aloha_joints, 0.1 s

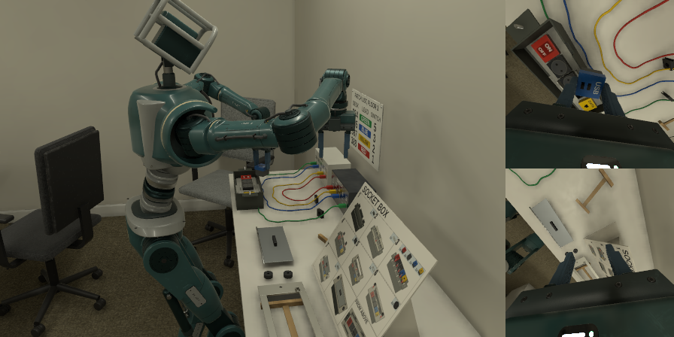R joints 108 60 -90 104 -77 103 -14, 431 -292 336, 0 0 -100, 87 -50 0, 58. L joints 99 53 -116 113 -92 70 90, 415 235 134, 1 -1 -100, 53 -85 1, 44. Torso joints 425. Base. Camera -199 -1340 728, 32 88 -34, 94 -35 -3
[1.730, 0.929, -2.028, 1.964, -1.609, 1.221, 1.576, 0.40, 1.886, 1.049, -1.571, 1.823, -1.346, 1.791, -0.247, 0.53, 0.425, 0.000, 0.000, 0.000]

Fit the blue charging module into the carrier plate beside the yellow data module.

[1.755, 0.936, -2.059, 2.079, -1.641, 1.221, 1.982, 0.31, 1.888, 1.049, -1.570, 1.822, -1.345, 1.793, -0.247, 0.53, 0.424, 0.000, 0.000, 0.000]
